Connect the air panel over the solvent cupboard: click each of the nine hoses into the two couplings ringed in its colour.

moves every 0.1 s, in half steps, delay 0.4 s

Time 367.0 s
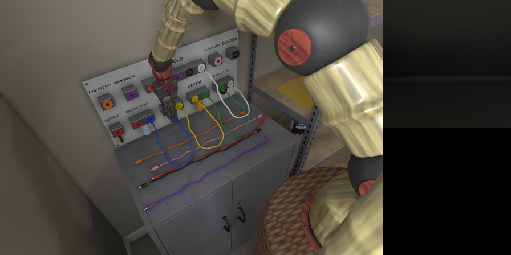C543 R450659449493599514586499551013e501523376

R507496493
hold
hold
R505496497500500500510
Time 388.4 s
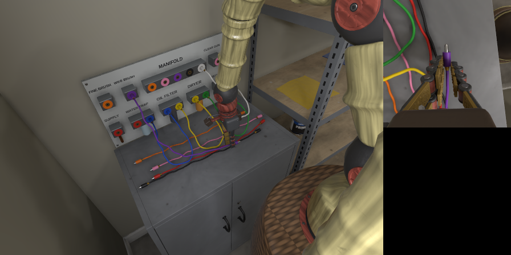C543 R513678416507599507535504407012e525513372

R475452518498462500500
R472452520498464500500
R474454522500464500500
R474454522500462500500
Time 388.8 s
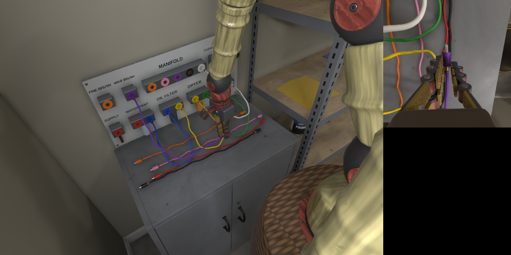C543 R507669420506599509560504420012e525507370

R474454520500462500500
R475452518498462500500
R472452520498462500500
R474454520498462500500
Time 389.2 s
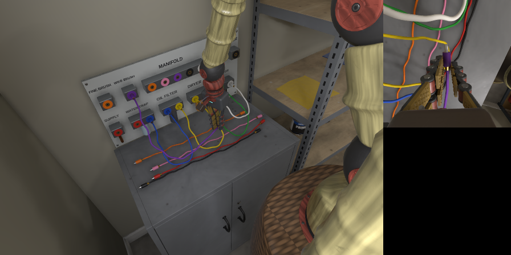C543 R501660425504599510579503439012e524502367

R474454522500462500500
R474454520500464500500
R474452520500464500500
R474454520500462500500
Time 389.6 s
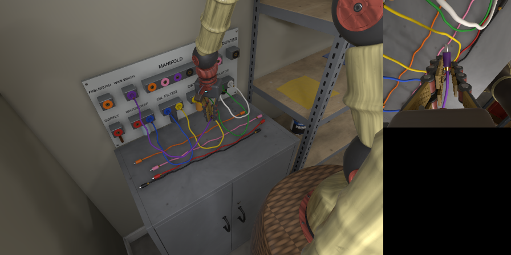C543 R495650429502600509593502464012e524498365

R474454520500462500500
R475454518500462500500
R474452520500462500500
R474452520500462500500
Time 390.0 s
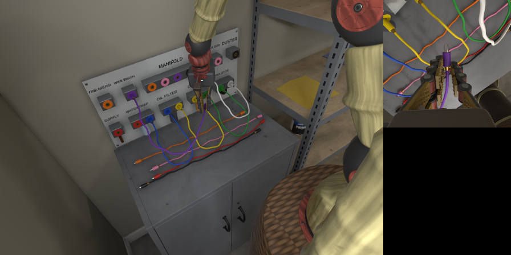C543 R490642433500600510599502487012e524496363

R474454520500464498500
R474456522500464498500
R474456524500466500500
R475466528500472500500
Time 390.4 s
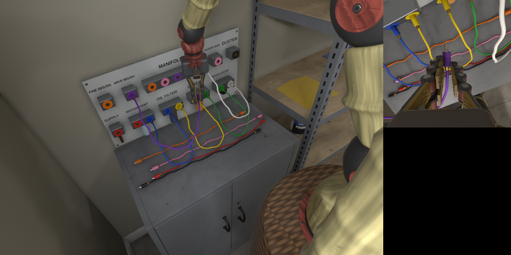C543 R484633438498600510599501515012e523494362

R474474532502478500500
R478486533500484500500
R481490529500490502500
R488496522
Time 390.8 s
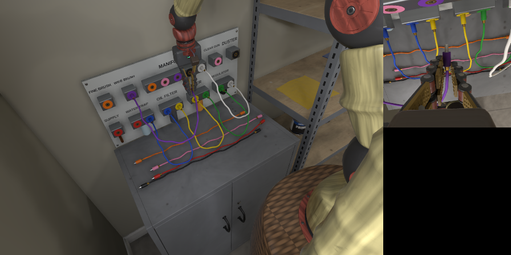C543 R477623444496600509591500542012e522493362

R493498515
R499498506502500500500
hold
hold
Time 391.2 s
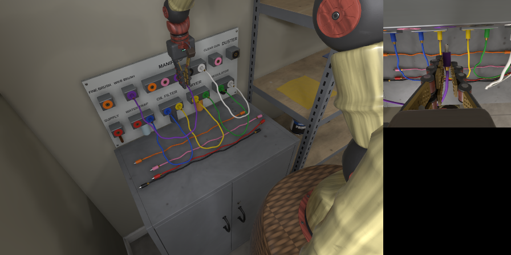C543 R472622451495600508587500549012e520497366

hold
hold
R499496506
R496496512500498502500
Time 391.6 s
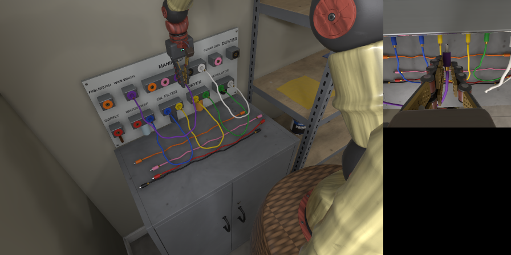C543 R471622451495599509587500549012e519498366

R493496517
R493496519
R493494519
R493494517502500500500
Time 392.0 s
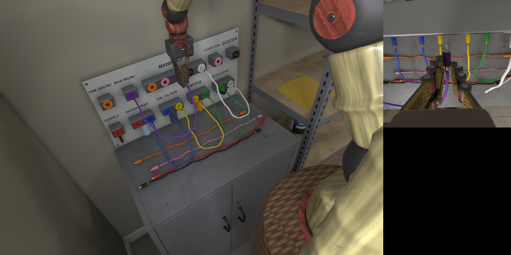C543 R471622453495599509587500550012e519499367

R491492519504500503500
R488490524508500503500
R487488528507500505500
R484486534509500506500
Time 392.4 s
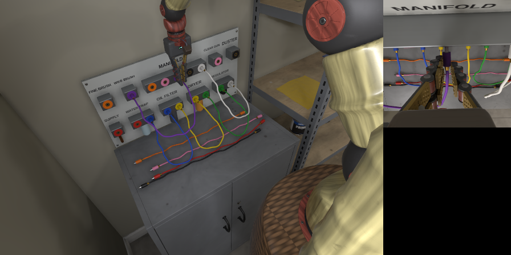C543 R469622456495600508587500550012e518501370

R484484536
R484484536511500506500
R482484536
R485486532
